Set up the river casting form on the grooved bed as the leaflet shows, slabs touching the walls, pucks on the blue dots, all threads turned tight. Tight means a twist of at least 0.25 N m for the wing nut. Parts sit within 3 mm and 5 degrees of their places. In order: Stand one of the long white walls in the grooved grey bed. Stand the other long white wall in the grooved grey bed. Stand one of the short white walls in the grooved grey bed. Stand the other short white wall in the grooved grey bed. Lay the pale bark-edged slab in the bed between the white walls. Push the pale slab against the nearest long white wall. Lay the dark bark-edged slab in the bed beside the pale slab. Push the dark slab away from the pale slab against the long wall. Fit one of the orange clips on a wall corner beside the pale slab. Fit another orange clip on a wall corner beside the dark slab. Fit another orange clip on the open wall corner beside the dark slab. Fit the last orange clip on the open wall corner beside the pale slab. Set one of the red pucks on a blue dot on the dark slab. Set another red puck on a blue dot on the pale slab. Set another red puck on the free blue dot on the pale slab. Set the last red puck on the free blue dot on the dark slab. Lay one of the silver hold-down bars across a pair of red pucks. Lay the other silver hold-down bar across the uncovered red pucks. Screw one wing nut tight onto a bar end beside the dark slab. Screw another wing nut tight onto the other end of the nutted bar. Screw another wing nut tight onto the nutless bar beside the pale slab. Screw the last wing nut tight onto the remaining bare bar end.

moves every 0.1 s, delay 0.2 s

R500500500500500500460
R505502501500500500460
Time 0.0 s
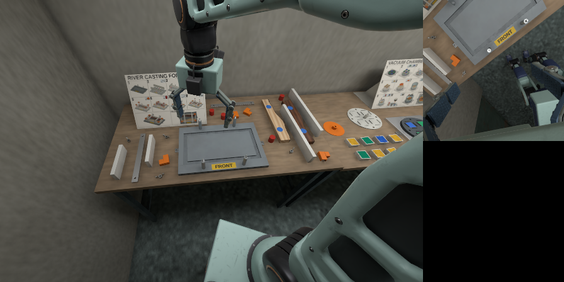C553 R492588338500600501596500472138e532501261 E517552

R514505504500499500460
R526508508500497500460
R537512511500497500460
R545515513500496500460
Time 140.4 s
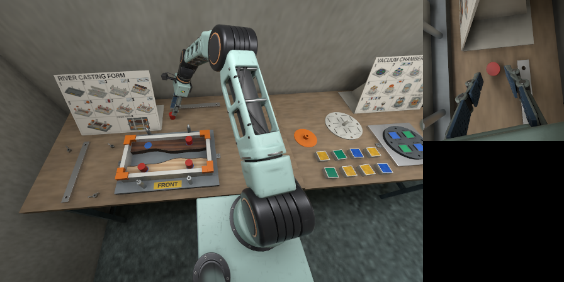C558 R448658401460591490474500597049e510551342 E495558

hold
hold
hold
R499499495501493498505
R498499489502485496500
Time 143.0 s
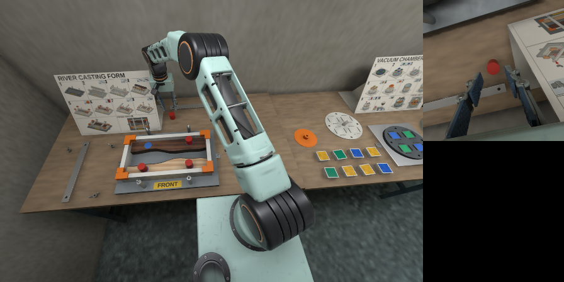C558 R442658400499600500400499491044e493554337 E495558

R500520500
R500509500
hold
hold
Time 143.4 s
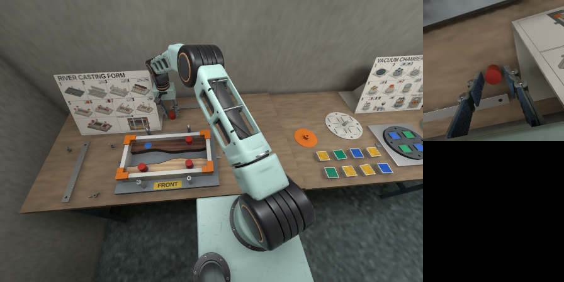C558 R442669400499600500400500491044e492560338 E495558

hold
R500500500500500500460
R500500500500500500460
R500500500500500500460
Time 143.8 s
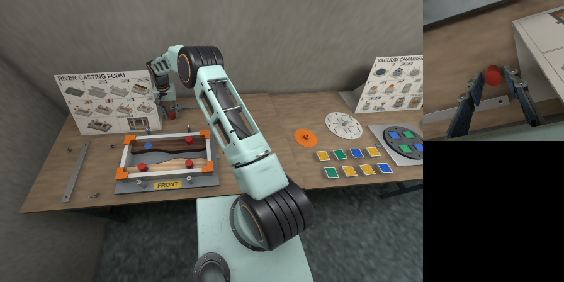C558 R442669400499600501400499491044e492560338 E495558

R500500500500500500468
hold
hold
R500498500
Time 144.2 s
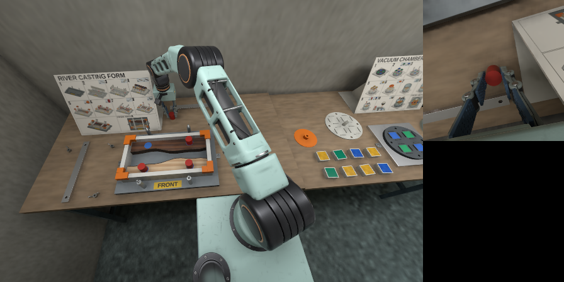C558 R442669400499600501400499491031e492560338 E495558

R500490500
R500479500
R500464498
R501454494
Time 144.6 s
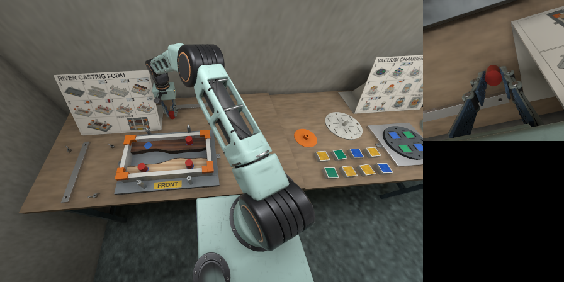C558 R442664400499600501400499491030e493557338 E495558

R502451482
R502458467
R502474454
R500489446e503462471
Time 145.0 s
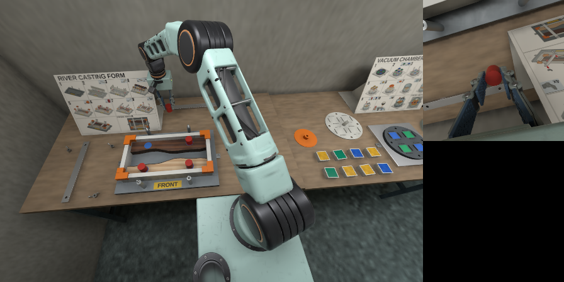C558 R443645392499600501400499491030e497540330 E495558

R492498442
R483499444
R473500448499500499500
R465502452
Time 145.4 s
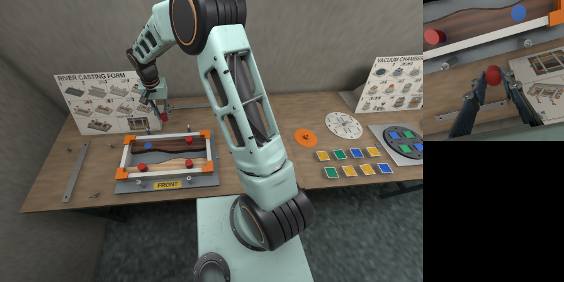C558 R441642371499600501400499491030e497528321 E495558

R462508458
R465517463
R476526476
R489530489
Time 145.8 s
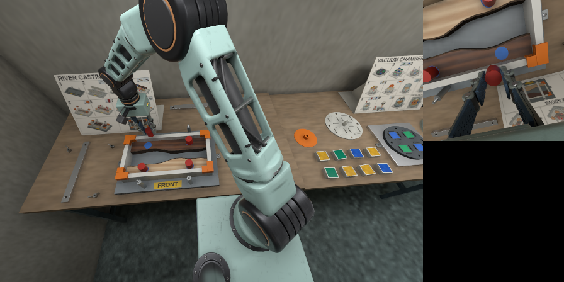C558 R425646349500600501400500491030e487526312 E495558

R497525497
R500518499
R500509500
hold
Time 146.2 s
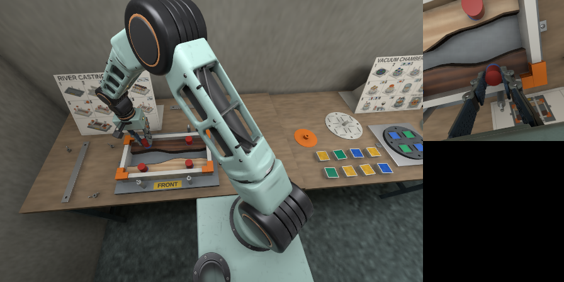C558 R422657346500600500400500491030e483532314 E495558

hold
R500501500500500500519
hold
hold
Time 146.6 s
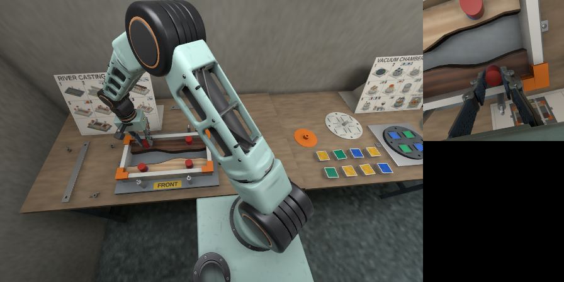C558 R422657346499600500400499491031e482532314 E495558

hold
hold
hold
R500494501
R500484501
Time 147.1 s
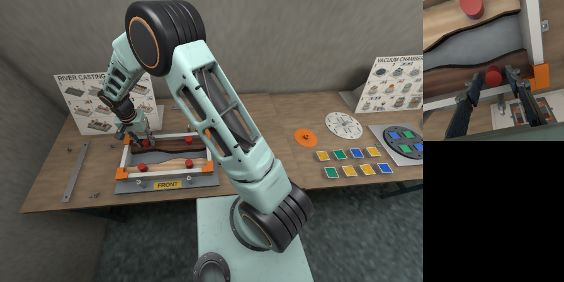C558 R422657346499600500400500491050e482532314 E495558

R504472505500503500500
R511461512500508500500
R521464523500514500500e517482494
R531478535500520500500
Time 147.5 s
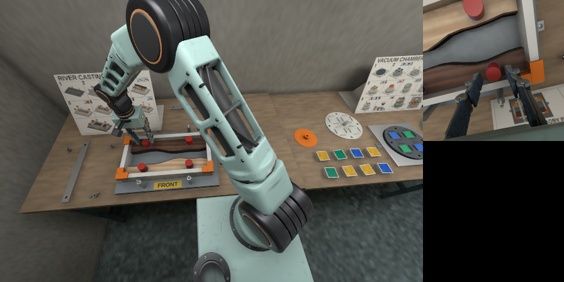C558 R423648348499600501400500494050e487526312 E495558

R537494542499525500500
R540503545499526500500
R541507547500527499500
R539508545500527499500
